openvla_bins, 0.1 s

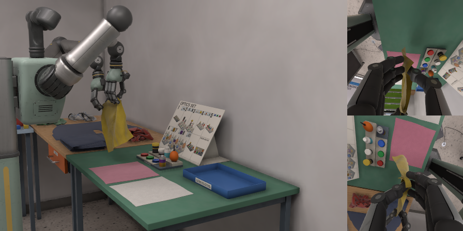R -266 -75 1869, 0 98 17, -67 13 -73, 0, tips 0 -2 140, 23 11 147, 0 14 149, -23 11 146. L -361 -46 2025, 16 98 -11, 87 -8 49, 0, tips 0 10 144, 23 -11 146, 0 -8 142, -23 -11 146. Base. Camera 566, 0 -99 -17

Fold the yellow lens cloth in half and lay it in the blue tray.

129 130 126 128 136 129 0 128 128 128 128 128 128 128 128 128 128 128 128 129 124 127 135 127 132 0 128 128 128 128 128 128 128 128 128 128 128 128 128 128 128
